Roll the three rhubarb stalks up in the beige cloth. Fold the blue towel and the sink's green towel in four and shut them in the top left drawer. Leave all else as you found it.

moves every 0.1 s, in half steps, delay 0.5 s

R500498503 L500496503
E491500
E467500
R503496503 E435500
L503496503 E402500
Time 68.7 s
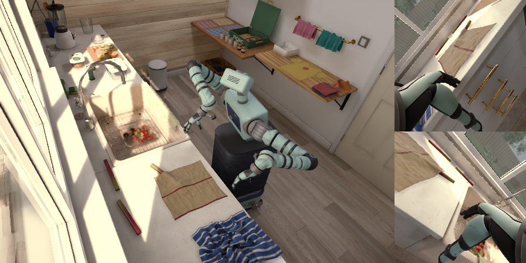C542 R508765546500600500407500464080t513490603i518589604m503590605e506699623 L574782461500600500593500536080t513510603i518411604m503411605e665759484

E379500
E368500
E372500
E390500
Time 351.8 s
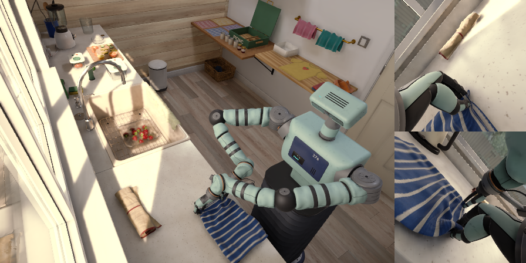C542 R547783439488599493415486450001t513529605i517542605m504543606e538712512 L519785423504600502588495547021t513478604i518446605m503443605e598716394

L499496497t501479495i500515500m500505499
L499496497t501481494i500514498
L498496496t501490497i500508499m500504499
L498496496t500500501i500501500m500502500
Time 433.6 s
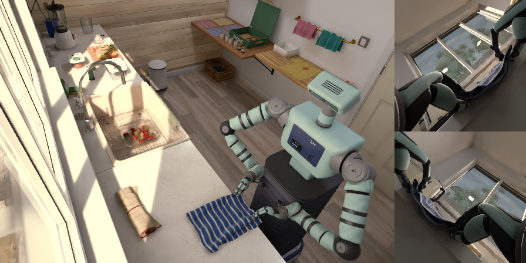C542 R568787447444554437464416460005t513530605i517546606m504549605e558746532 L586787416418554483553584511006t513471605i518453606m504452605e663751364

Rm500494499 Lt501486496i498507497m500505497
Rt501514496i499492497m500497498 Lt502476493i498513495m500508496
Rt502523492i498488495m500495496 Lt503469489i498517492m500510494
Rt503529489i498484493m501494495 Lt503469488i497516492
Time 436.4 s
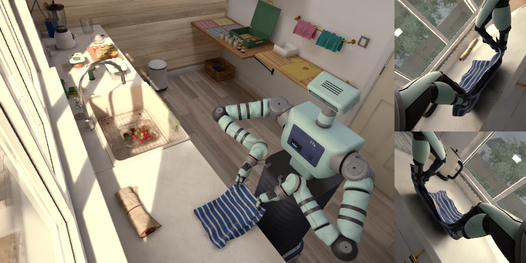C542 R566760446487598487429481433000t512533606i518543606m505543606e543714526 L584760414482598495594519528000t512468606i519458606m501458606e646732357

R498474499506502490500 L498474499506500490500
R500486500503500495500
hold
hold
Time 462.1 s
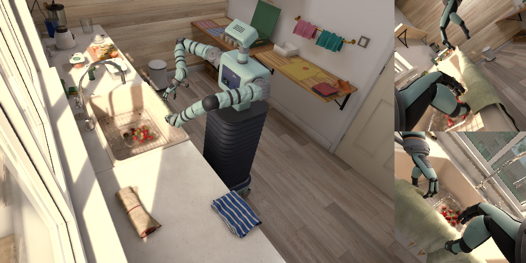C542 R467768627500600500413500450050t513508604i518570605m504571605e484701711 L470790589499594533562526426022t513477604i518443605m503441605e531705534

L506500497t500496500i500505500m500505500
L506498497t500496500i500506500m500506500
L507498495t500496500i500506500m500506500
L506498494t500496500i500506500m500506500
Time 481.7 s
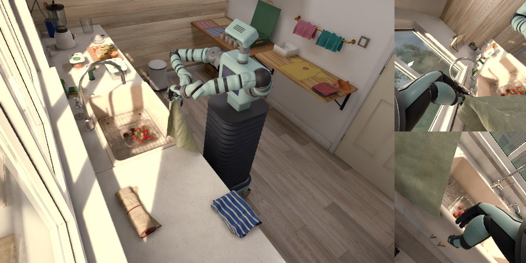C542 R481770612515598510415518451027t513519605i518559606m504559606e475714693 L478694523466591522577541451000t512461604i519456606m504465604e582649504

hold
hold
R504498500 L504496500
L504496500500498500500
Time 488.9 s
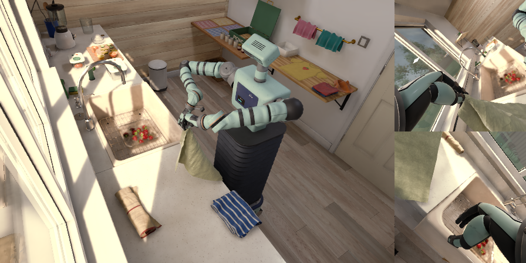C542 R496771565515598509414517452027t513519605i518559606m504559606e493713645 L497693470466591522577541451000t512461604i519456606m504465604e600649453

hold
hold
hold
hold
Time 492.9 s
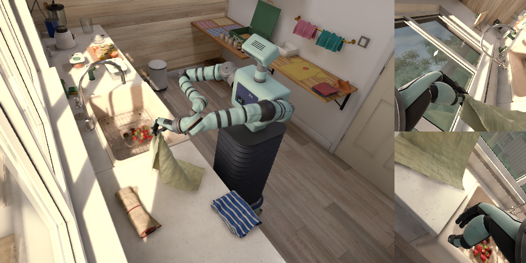C542 R501773550507600504414508450027t513520605i518559606m504559606e490722629 L466690456450586508581550470000t512461604i519456606m504465604e577658459

hold
hold
hold
hold
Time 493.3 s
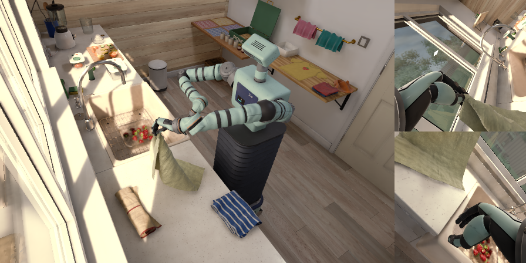C542 R501773550507600504414508450027t513520605i518559606m504559606e490722629 L466690456450586508581550470000t512461604i519456606m504465604e577658459

hold
hold
hold
hold
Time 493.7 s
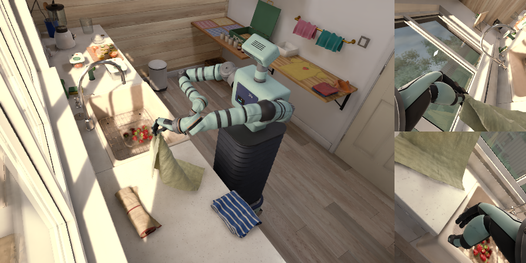C542 R501773550507600504414508450027t513520605i518559606m504559606e490722629 L466690456450586508581550470000t512461604i519456606m504465604e577658459

hold
hold
hold
hold
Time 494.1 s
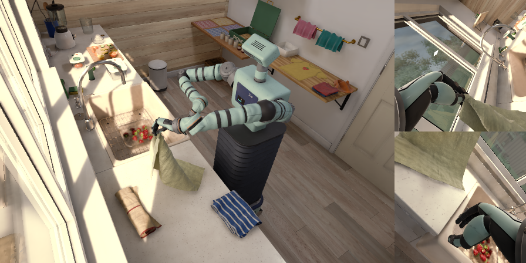C542 R501773550507600504414508450027t513520605i518559606m504559606e490722629 L466690456450586508581550470000t512461604i519456606m504465604e577658459

R498496496499496502500 L509512500501498498500
R492496493499492502500 L515528497
R487496490499492502500 L518536496499498497500
R485494489499490502500 L521540496498498495500
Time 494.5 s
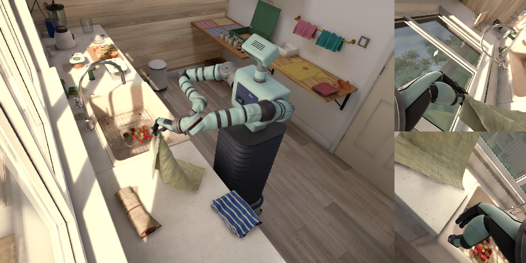C542 R501773550507600504414508450027t513520605i518559606m504559606e490722629 L466690456450586508581550470000t512461604i519456606m504465604e577658459

R485494489499488502500 L521542496498498495500
R485494489498488503500 L521546496500498496500
R482494487496488502500 L523550497501496494500
R482494487496488502500 L524550495499496493500
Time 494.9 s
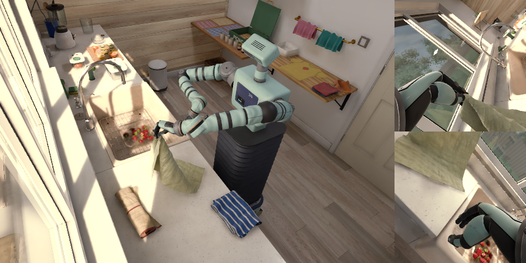C542 R499773548506600504416507447027t513520605i518559606m504559606e490722630 L468696456451587508582549471000t512461604i519456606m504465604e579659457

R482496487498488503500 L524550495498498495500
R480496486499488502500 L523550492500496496500
R481496485499488502500 L523548492501496494500
R483496486498488503500 L521548491501496494500
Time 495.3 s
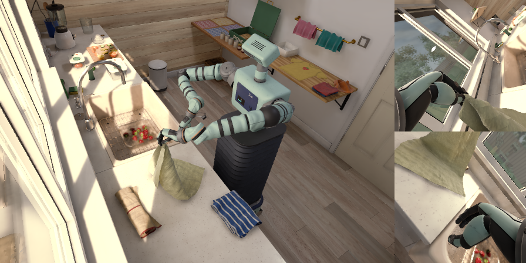C542 R494772545505600503421506439027t513520605i518559606m504559606e490721631 L472707454455589507585545473000t512461604i519456606m504465604e581661454

R482496487497488501500 L521546491500496496500
R480496486497490501500 L522546490500496496500
R479496484499490502500 L522546490500494496500
R480498482499490502500 L521546487500494496500
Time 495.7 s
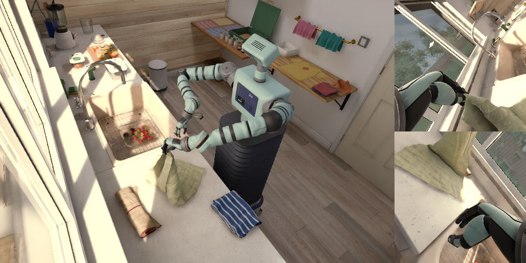C542 R490772542503600503427504432027t513520605i518559606m504559606e490720630 L477719452458591506587542475000t512461604i519456606m504465604e583665450

R480500482497490501500 L522546485500494496500
R480500482496488502500 L522546485500494496500
R479498481498488503500 L522544485501494494500
R479498481499490502500 L523544483503492495500
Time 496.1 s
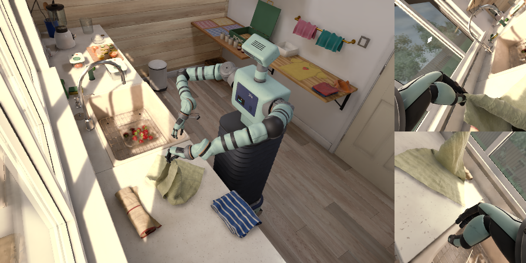C542 R485772539502600502433502426027t513520605i518559606m504559606e489720629 L481730450461592504590539479000t512461604i519456606m504465604e585669447

R479500481497490501500 L523546483502492497500
R479498481497488501500 L522544482500492496500
R479498481499488502500 L522544482500492496500
R479500481499488502500 L521542484501492494500
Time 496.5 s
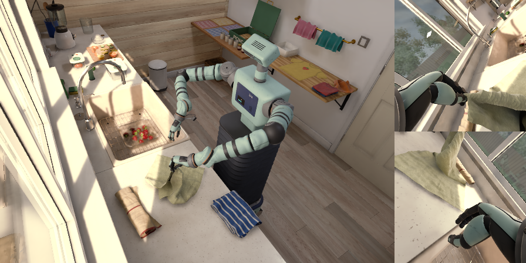C542 R480772534500600500440501420027t513520605i518559606m504559606e489720627 L486741446465594503592535483000t512461604i519456606m504465604e587675444

R478502478500486500500 L520544481501490494500
R474502476500484500500 L521546480501488494500
R474502474499482502500 L523548479499488493500
R475502472499482502500 L523550479499486490500
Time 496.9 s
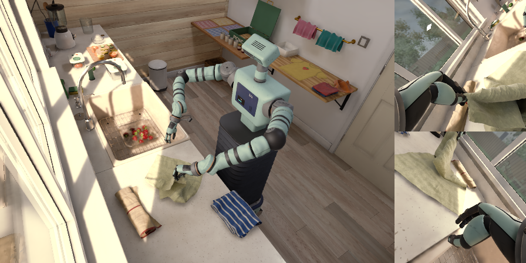C542 R474773529500600500447500415027t513520605i518559606m504559606e488720624 L490752442468595502594532489000t512461604i519456606m504465604e589681441

R475504475500484500500 L521546480500486491500
R477504480500484500500 L519540483499488493500
R484502484499488502500 L514528487498490495500
R490500490499492502500 L511518493498492496500t504474487i496522489
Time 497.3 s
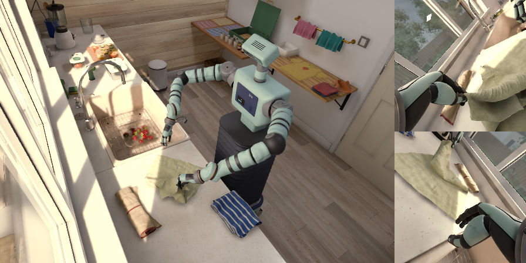C542 R469774524500600500458500409027t513520605i518559606m504559606e488720618 L495763437473596501596527497000t512461604i519456606m504465604e590686440

L506506497t503484493i497513494m500499499
Lt501505499i499495500m499489501
Lt501517501i499485500m499478502
Lt501523500i499482499m499475503
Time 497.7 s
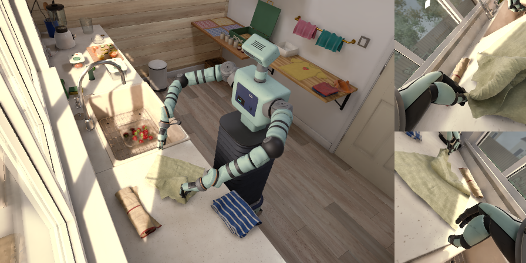C542 R463775518500600500469500405027t513520605i518559606m504559606e488720612 L499773432478598499597522507000t512461604i519456606m504465604e589690440

Lt500526500i498484498m500482502
Lt500512500i499493499
Lt500504500i499499500
hold
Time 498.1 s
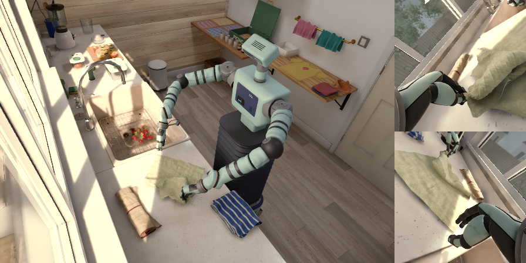C542 R463775518500600499470499404027t513520605i518559606m504559606e488720611 L499774432479598497597521508000t513462603i519451606m503458603e589690440

Lt500498500i500502500
hold
hold
hold
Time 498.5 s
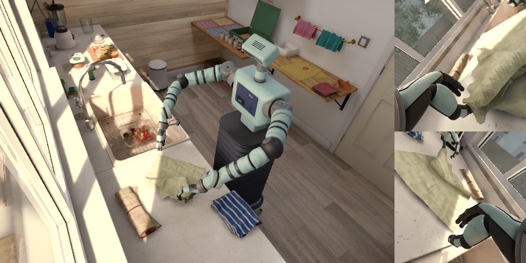C542 R463775518500600500470499404027t513520605i518559606m504559606e488720611 L499774432479598497597521508032t513484604i517438605m503440605e588690440

hold
L501496503
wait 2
R500498496 L516482500502496497500
R499500490500502500500 L533470498502492492500
R497500489 L542468499500488491500
R497500489500502500500 L543472506500486491500t500498500i500502500m500501500
R495500488 L539484520500484491500t500494499i500503499m500502499
R497500489500502500500 L536494539503482490500t500499500i500501500m500501500
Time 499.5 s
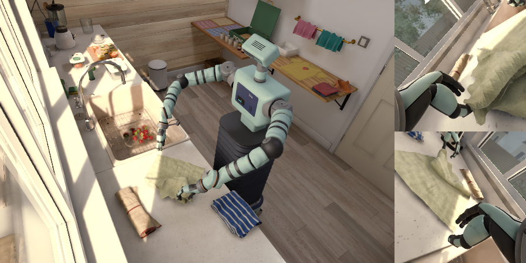C542 R463776517500600500470499404027t513520605i518559606m504559606e488720610 L500772432480598498598520509030t513482604i517439605m503440605e589688440

R497500489 L532498557503480490500t500493498i500504499m500503499
R497500489 L530500570502476492500t500502501i500499501m500500501
R497500489499502502500 L528502580501476494500e499510497
R497500489 L523502585501476494500e497522494
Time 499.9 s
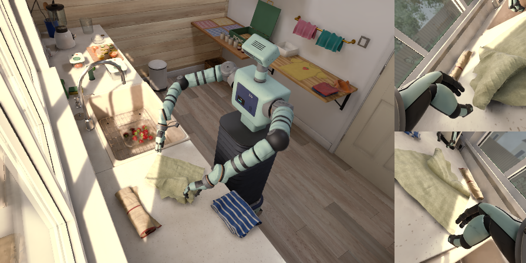C542 R462776514500600500469500405027t513520605i518559606m504559606e488721607 L509768433486599497597514520027t513480604i517441605m503440605e592677441

R499502490 L521502581504476493500m500499500e480516503
R499502493 L515504580503478495500
R498502495 L508510578502482497500
R499500493 L504516578502482497500
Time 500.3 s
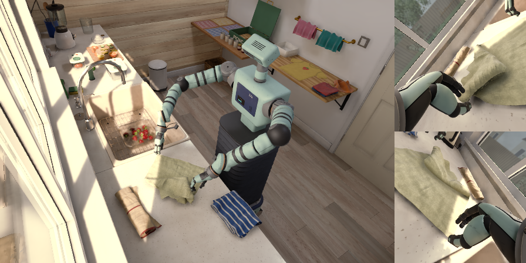C542 R460777511500600500468500405027t513520605i518559606m504559606e488722603 L516768448492600497593508536025t513479604i517441605m503441605e592675442

R499500493 L501526579502482497500
R498500495 L498532577502484497500e427530539
R500500496 L496532569502488497500e431524544
R502500497 L498526556501490498500e446522538
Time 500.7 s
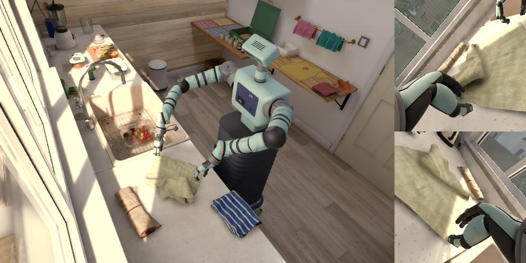C542 R460778509499600500468500405027t513520605i518559606m504559606e489722601 L519770465497600498585504552027t513481605i517441605m503441605e586678444

L500514532500494500500e473520519
Le493508505
hold
L504498500
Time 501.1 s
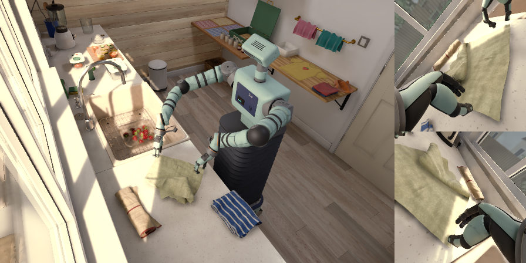C542 R459779507500600500467499405027t513520605i518559606m504559606e490723598 L519777481500600499579501562027t513481605i517441605m503441605e571683452

hold
hold
R500506500 L502506501
R501514498 L503514499
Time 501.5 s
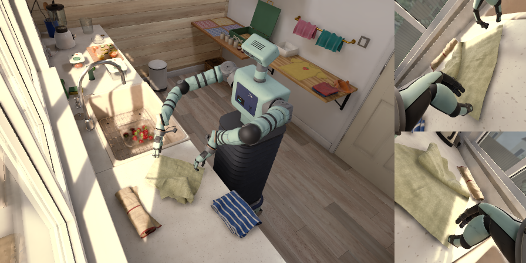C542 R459779507499600500467499405027t513520605i518559606m504559606e490723598 L519779486500600499577501564027t513481605i517441605m503441605e567685455

R501520498 L504520498
R501520498 L505522498
R501518498 L504520500
R501514498 L504516500
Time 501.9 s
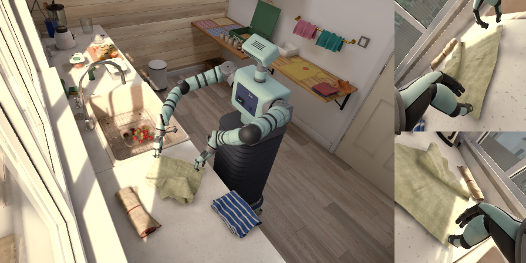C542 R459780507499600500468499405027t513520605i518559606m504559606e490723598 L519780486500600499577501564027t513481605i517441605m503441605e567686455

R502508501
hold
R502502501t500499500
hold
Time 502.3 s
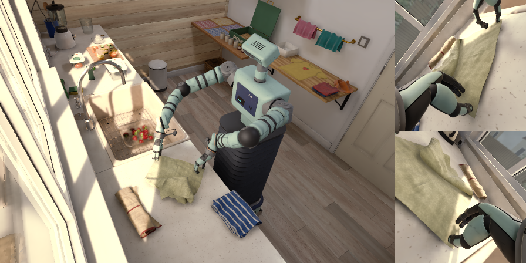C542 R459785506500600500468499405027t513520605i518559606m504559606e491726596 L519785485500600499577500564027t513481605i517441605m503441605e566690454

Rt500502500i500496500m500497500 Lt500497500i500503500m500503500
Rt500504500i500494500m500495500 Lt500494500i500506500m500505500
Rm500495500 Lm500505500
Rt500504500i500494500m500495500 Li500506500m500506500
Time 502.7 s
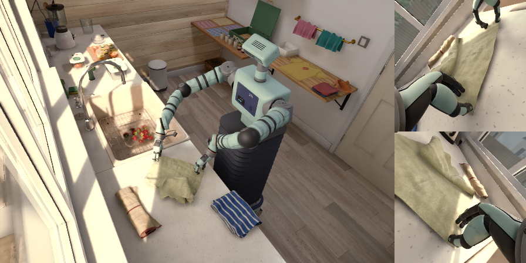C542 R459786506499600499468499405026t513520604i518559606m504559605e492726595 L519785485500600499577500564027t513480605i517441605m503440605e566691454

Rt500504500i500494500m500495500 L501504498t500495500i500506500m500506500
Rt500504500i500494500m500495500 Lt500495500i500506500m500506500
Rt500504500i500493500m500495500 Lt500495500i500507500m500506500
Rt500504500i500493500m500495500 Lt500494500i500507500m500506500
Rt500504500i500493499m500495500 Lt500494499i500507499m500506499
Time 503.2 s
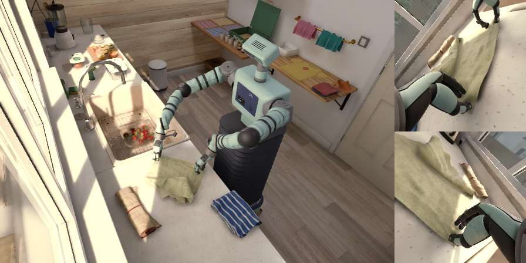C542 R459786506499600499467499405018t513523604i518554606m504554605e492726595 L519785485500600499577500564017t513476605i517446606m503446606e566691454

Rt500505500i500492498m500495500 Lt500494499i500508498m500506499
Rt500505500i500493498m500495500 Lt500494500i500507498m500506500
Rt500505500m500495500 Lt500498500m500505500
Rt500503500m500494500 Lt500500499i500501500m500506500
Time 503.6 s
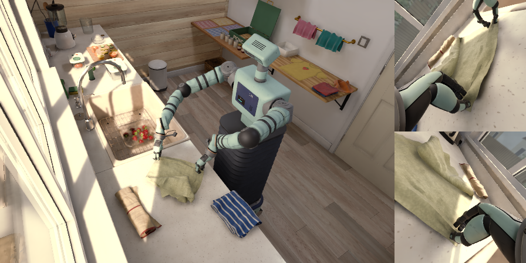C542 R459785506499600499468499405007t513527604i518547606m504548605e492726595 L519785485500600499577501564006t513471605i518453606m503452606e566691454

Rt500504499i499498499m500498499 Lt501490496i499508497m500505497
Rt501512496i499492497m500496498 Lt502482493i498513495m501506496
Rt502520492i498488494m500494496 Lt502475490i498516492m501507495
Rt502525490i498485493m500492496 Li498516493
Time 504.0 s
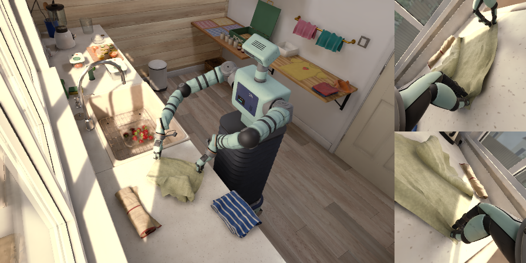C542 R459785506499600499468499405000t513530605i518542605m504543606e492726595 L519785485500600499577501564000t513468605i518456606m503457606e566691454

Rm501492496
hold
hold
hold
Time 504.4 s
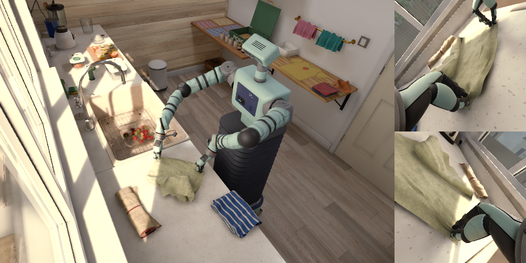C542 R459785506499600499468499405000t513530605i519541605m503542606e492726595 L519785485500600499577501564000t512469605i517457606m503458606e566691454

R500490500498500499500 L503490499499500502500
R500476500496500500500 L503476499498500503500
R501462498495498502500 L503464499495500504500
R502456501494496503500 L504456500495500504500
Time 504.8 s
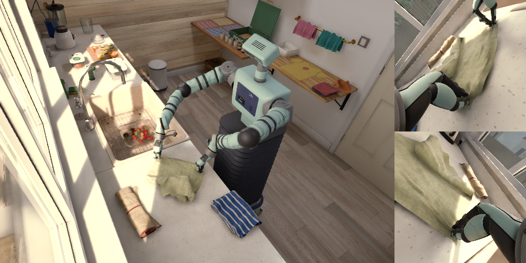C542 R459785506499600500467499405000t513531605i518541605m504541605e492726595 L519785485500600499577501564000t512468605i519458606m503458606e566691454

R503454502494496503500 L505456498495500504500e507468499
R502456501494498503500e498490503 L504458500497500505500e505468503
R502462501495498502500e492484507 L504464500497500505500
R502472501496498500500e490484506 L504472498496500502500
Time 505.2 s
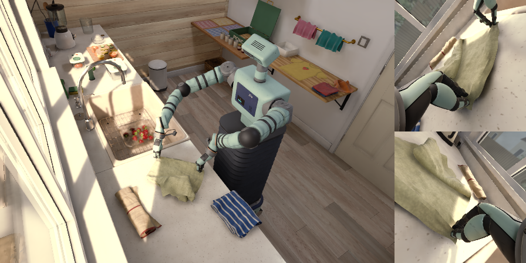C542 R458782505499600497468497405000t513531605i518541605m505541606e491725597 L519781485498600498577503564000t512469605i519458606m503458606e567688454

R500484500 L501482498497500501500
hold
hold
hold
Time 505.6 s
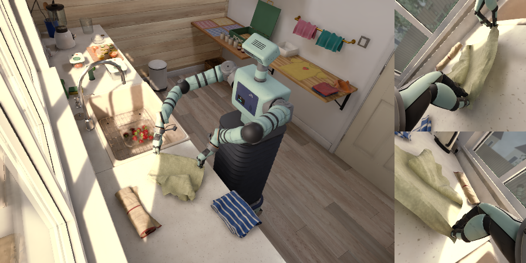C542 R458772505497600492470492405000t513531605i518541605m505541606e489721600 L520773484494600495577508564000t512469605i519458606m503458606e569682454

R503496502499500502500
hold
hold
hold
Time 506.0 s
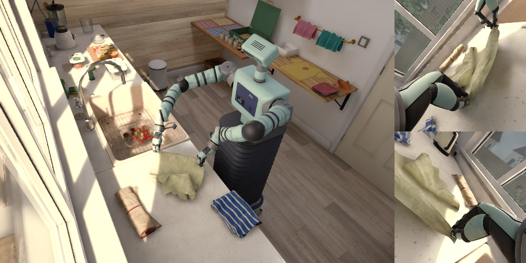C542 R458771505498600491471491405000t513531605i518541605m505541606e488720600 L519771484493600494577509564000t513469605i519458606m503458606e569680454

hold
hold
hold
hold
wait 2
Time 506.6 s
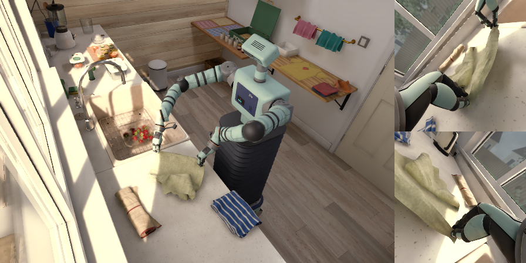C542 R458771505497600491471491405000t513531605i518541605m505541606e488720601 L519771484494600494577509564000t513469605i519458606m503458606e569680454

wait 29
R501492503 L503492502
R499472506497500501500 L501472507499500502500
R497448510495500502500 L499448513
R498432512495500502500 L499432518498500503500
R497422514495498502500 L498424520
R497416514494498503500 L498418520496500502500
R495412513492500502500 L498414520496500502500e517434523
R495408513492500502500 L497408521498500503500e521436523
R494406515492498502500 L496406523498500503500
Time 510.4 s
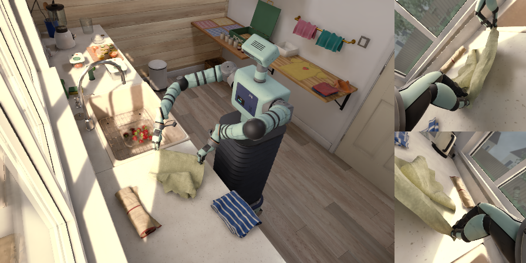C542 R457763506497599489471488405000t513531605i518541605m505541606e487716604 L519763486492599493577510563000t513469605i519458606m503458606e571673455

R494404515492498502500 L497406521496500502500
R496406516492500502500 L499408522496500502500
R496408516492500502500 L498408524498500503500
R495408518492498502500 L495410525498500503500
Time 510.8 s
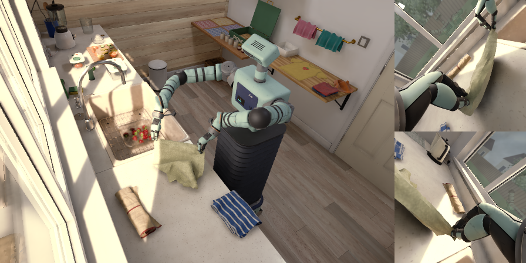C542 R456745509495598483471482406000t513531605i518541605m505541606e485708609 L518745490490599491576513563000t513469605i519458606m503458606e575659459

R494412519495498502500 L495412525496498502500
R495410518495500502500 L497410526
R495406520492500502500 L498406529498500503500
R496404523492500502500 L498404531498500503500
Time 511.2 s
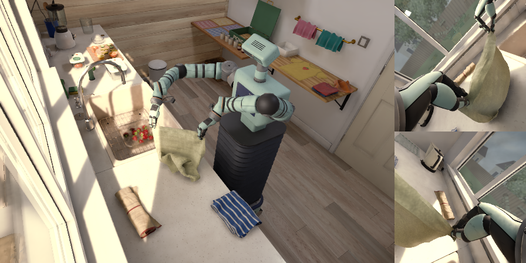C542 R454724512493597477472476407000t513531605i518541605m505541606e485699613 L517725495487599489576517563000t513469605i519458606m503458606e582647464

R495402525494500503500 L497404533496498502500
R494402527494498503500 L497402533496498502500
R494402527492498502500 L496402535498500503500
R496404528494500503500 L497404533498498503500
